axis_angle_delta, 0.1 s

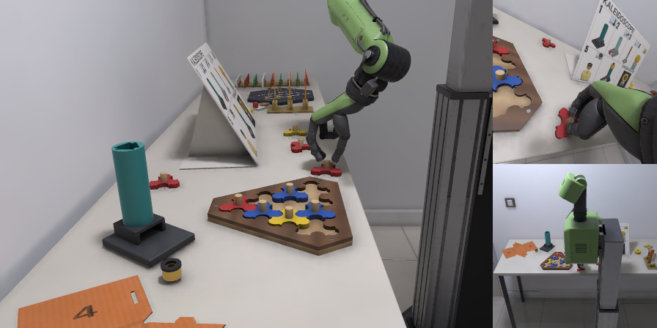R 55 -406 39, 1 1 -100, -47 -88 -1, 17, tips 15 32 124, 24 64 125, 6 64 125, -10 40 65. Base. Camera 923 -479 344, -93 -11 -35, -10 99 -4

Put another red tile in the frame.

position: 0.0 0.0 -1.1; rotation: 0.00 0.45 -0.90 1.1; gripper: 1.3; thumb: 0.1 0.5 -0.1; index: 0.0 -0.3 0.0; middle: 0.0 -0.2 0.0; ring: 0.0 0.0 -0.2
base: 0.0 0.0 0.0
